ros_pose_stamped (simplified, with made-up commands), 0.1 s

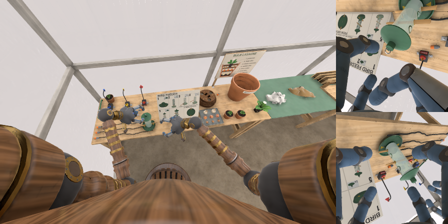R 477 21 222, 23 63 -74, 25 70 67, 101, tips 0 -60 179, 60 0 179, 0 61 179, -60 0 179. L 540 252 274, 44 -44 -78, -56 54 -62, 6, tips 0 -34 122, 44 0 179, 0 -60 179, -45 0 179. Base. Camera 103 2 1061, 52 2 -85, 3 -100 0
right_pose: {position: {x: 0.4766, y: 0.0213, z: 0.2218}, orientation: {x: 0.160, y: 0.919, z: 0.354, w: 0.061}}
right_gripper: {position: 0.1006}
right_thumb: {thumb_x: 0.0000, thumb_y: -0.0597, thumb_z: 0.1789}
right_index: {index_x: 0.0602, index_y: -0.0003, index_z: 0.1792}
right_middle: {middle_x: -0.0003, middle_y: 0.0605, middle_z: 0.1790}
right_ring: {ring_x: -0.0601, ring_y: 0.0004, ring_z: 0.1790}
left_pose: {position: {x: 0.5403, y: 0.2522, z: 0.2735}, orientation: {x: -0.370, y: 0.868, z: -0.306, w: 0.126}}
left_gripper: {position: 0.0059}
left_thumb: {thumb_x: 0.0000, thumb_y: -0.0341, thumb_z: 0.1220}
left_index: {index_x: 0.0444, index_y: 0.0004, index_z: 0.1791}
left_middle: {middle_x: -0.0002, middle_y: -0.0596, middle_z: 0.1790}
left_ring: {ring_x: -0.0448, ring_y: 0.0003, ring_z: 0.1791}
base: {forward: 0.0000, left: 0.0000, turn_left: 0.000}

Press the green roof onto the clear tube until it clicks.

right_pose: {position: {x: 0.4763, y: 0.0215, z: 0.2219}, orientation: {x: 0.161, y: 0.919, z: 0.354, w: 0.061}}
right_gripper: {position: 0.1007}
right_thumb: {thumb_x: 0.0000, thumb_y: -0.0595, thumb_z: 0.1789}
right_index: {index_x: 0.0601, index_y: -0.0004, index_z: 0.1792}
right_middle: {middle_x: -0.0003, middle_y: 0.0601, middle_z: 0.1789}
right_ring: {ring_x: -0.0604, ring_y: 0.0004, ring_z: 0.1788}
left_pose: {position: {x: 0.5052, y: 0.2876, z: 0.2902}, orientation: {x: -0.369, y: 0.868, z: -0.307, w: 0.123}}
left_gripper: {position: 0.0056}
left_thumb: {thumb_x: 0.0000, thumb_y: -0.0341, thumb_z: 0.1219}
left_index: {index_x: 0.0445, index_y: 0.0004, index_z: 0.1790}
left_middle: {middle_x: -0.0002, middle_y: -0.0594, middle_z: 0.1790}
left_ring: {ring_x: -0.0449, ring_y: 0.0002, ring_z: 0.1790}
base: {forward: -0.0001, left: 0.0001, turn_left: 0.000}
